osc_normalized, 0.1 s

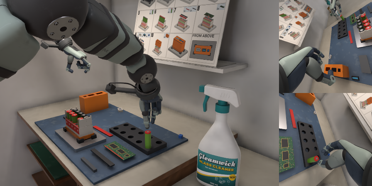R 581 -162 101, 0 0 -100, 79 61 0, 24, tips 12 21 104, 20 57 105, 5 57 105, -8 33 55. L 544 262 186, 0 0 -100, -70 71 0, 31, tips 12 -9 91, 13 -70 92, 5 -37 62, -8 -34 55. Base. Camera 192 -672 378, 55 79 -28, 81 -58 -2

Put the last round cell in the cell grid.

[-0.002, 0.000, -0.003, 0.000, 0.000, 0.000, 0.41, 0.000, 0.000, 0.000, 0.000, 0.000, 0.000, 0.000, 0.000, 0.000, 0.000, 0.000, 0.000, 0.000, 0.000, 0.000, 0.000, 0.000, 0.000, 0.22, 0.000, 0.000, 0.000, 0.000, 0.000, 0.000, 0.000, 0.000, 0.000, 0.000, 0.000, 0.000, 0.000, 0.000, 0.000]
